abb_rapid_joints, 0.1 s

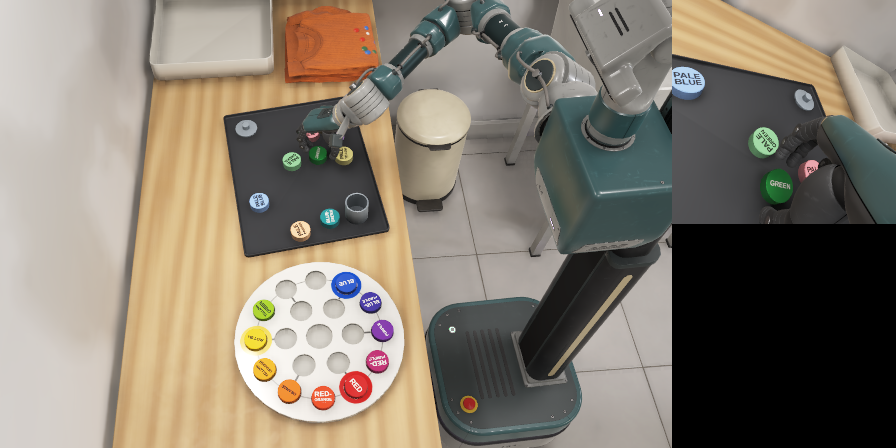R joints 38 75 -57 119 33 -73 84, 476 -342 75, 0 0 -100, 84 -55 0, 49, tips 15 15 124, 24 79 125, 6 79 125, -10 41 65, -22 39 59. Torso joints 665. Base. Camera 532 599 1232, -5 -54 -84, -99 11 -1
MoveAbsJ [38.4,75.4,-57.4,119.3,33.2,-73.2,84.0], vmax, fine, tool0;
g_MoveTo 49.1;
Set_thumb [14.6,14.5,124.4];
Set_index [24.1,78.6,125.5];
Set_middle [6.3,78.8,125.4];
Set_ring [-9.7,40.7,65.5];
Set_little [-21.8,39.5,59.2];
Set_torso [665.0];
Set_base [0.0,0.0,0.0];

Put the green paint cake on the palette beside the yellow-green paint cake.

MoveAbsJ [37.4,76.0,-57.6,115.3,32.7,-72.0,86.2], vmax, fine, tool0;
g_MoveTo 49.4;
Set_thumb [14.7,14.3,124.3];
Set_index [24.0,78.2,125.4];
Set_middle [6.2,78.5,125.3];
Set_ring [-9.8,40.7,65.3];
Set_little [-21.7,39.5,59.3];
